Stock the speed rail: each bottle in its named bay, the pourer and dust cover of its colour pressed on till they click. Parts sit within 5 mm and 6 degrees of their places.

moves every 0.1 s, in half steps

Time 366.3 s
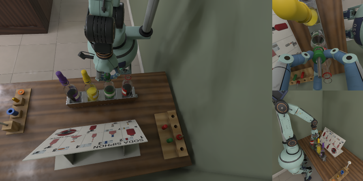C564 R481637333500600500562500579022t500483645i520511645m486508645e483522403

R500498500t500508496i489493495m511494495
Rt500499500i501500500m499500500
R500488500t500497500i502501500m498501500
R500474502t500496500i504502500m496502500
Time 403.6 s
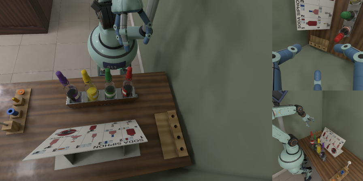C564 R504587337519584448529545584081t500451647i542524647m458524646e462534450

R500484500492500497500
R500494500
hold
hold
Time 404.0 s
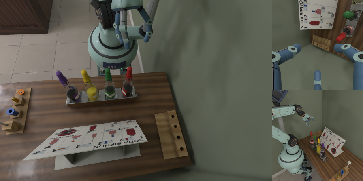C564 R504586337520582447530547583081t500451647i542524647m458524646e462535452

hold
hold
hold
hold
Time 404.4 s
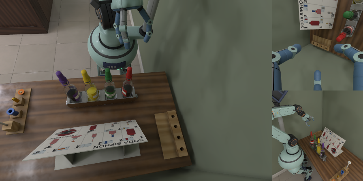C564 R504586337520582447530547583081t500451647i542524647m458524646e462535452

hold
hold
hold
hold
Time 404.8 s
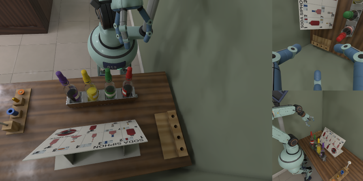C564 R504586337520582447530547583081t500451647i542524647m458524646e462535452

done
